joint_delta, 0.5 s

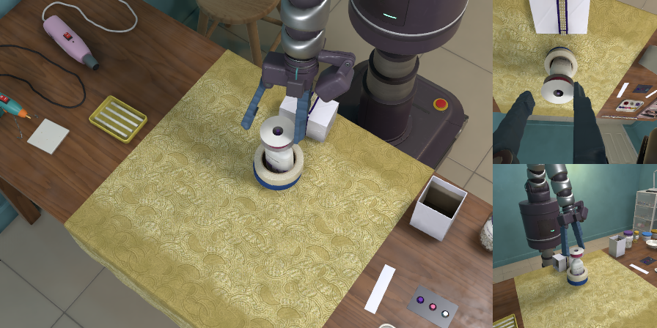R joints -3 13 6 30 -10 2 -18, 550 47 176, 27 13 -95, -37 93 2, 94. Torso joints 277. Camera 1160 486 1448, -34 -33 -88, -61 79 -6

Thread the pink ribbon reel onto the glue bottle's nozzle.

R503479497507500512509500
